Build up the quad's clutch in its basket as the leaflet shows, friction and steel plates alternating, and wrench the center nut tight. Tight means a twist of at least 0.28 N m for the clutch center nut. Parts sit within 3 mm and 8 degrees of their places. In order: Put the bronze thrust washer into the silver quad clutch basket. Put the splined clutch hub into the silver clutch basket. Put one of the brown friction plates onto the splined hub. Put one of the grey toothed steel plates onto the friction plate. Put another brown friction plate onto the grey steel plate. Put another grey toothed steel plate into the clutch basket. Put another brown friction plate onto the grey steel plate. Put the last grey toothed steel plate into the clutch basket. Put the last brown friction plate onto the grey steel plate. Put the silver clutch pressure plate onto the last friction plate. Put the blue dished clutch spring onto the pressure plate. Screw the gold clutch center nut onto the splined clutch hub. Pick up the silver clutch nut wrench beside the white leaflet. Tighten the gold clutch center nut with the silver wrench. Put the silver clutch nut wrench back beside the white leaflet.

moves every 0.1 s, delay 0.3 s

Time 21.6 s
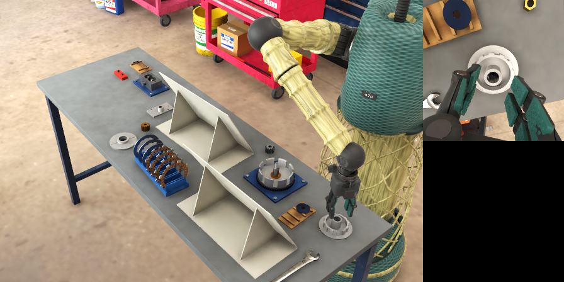C538 R605800543500600500600500510050e544680625

R500517500e500510495
R500512500e501507496
R500507500e501504497
Re501502498
hold
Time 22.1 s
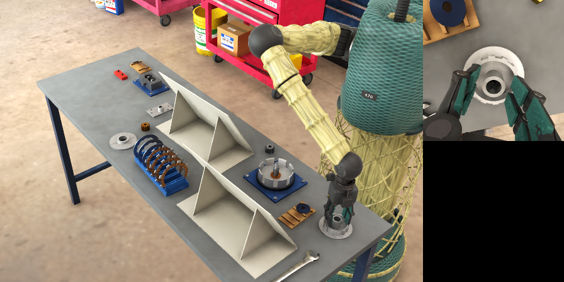C538 R605809543500600500600500509050e544684622

R501500500500500500472
hold
hold
R500500500
hold
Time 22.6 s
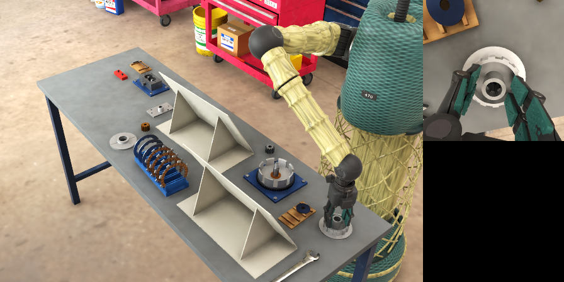C538 R605811543500600500600500510044e545685622

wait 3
R500496500
R500492501
R496487504
R491483509e491490514
R485479517e485487522
